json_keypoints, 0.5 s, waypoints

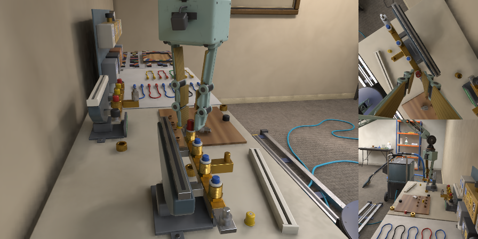R 1006 141 162, 0 0 -100, 77 -64 0, 29. Base. Camera 1117 659 379, -15 -91 -39, -99 16 1
{"arm": {"points": [1005.9, 140.8, 282.0, 987.3, 156.5, 162.1, 1024.6, 125.3, 162.0]}, "base": [0.0, 0.0, 0.000]}

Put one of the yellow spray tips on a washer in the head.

{"arm": {"points": [990.7, 173.6, 332.0, 972.2, 189.3, 212.0, 1009.6, 158.0, 212.1]}, "base": [0.0, -0.6, 0.000]}
